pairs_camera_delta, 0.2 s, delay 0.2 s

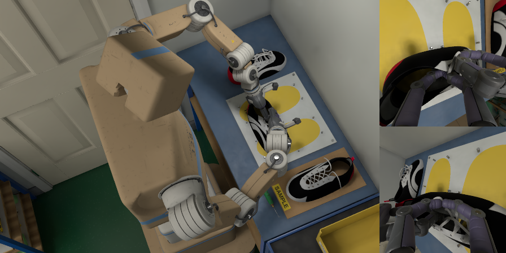R 329 -34 1726, 19 -39 90, 50 83 25, 0, tips 0 -9 131, 0 6 131. L 291 -35 1750, 42 63 65, 20 64 -74, 0, tips 0 5 146, 0 -5 147. Base. Camera 1660, -12 -41 -90

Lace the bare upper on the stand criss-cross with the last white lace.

R: position x=+1 y=+0 z=+0 grip=+15 thumb thumb_x=+0 thumb_y=-8 thumb_z=-1 index index_x=+0 index_y=+9 index_z=-1 | L: position x=-1 y=+0 z=+1 thumb thumb_x=+0 thumb_y=-25 thumb_z=-15 index index_x=+0 index_y=+36 index_z=-24 | base forward=+0 left=+0 turn_left=+0.0
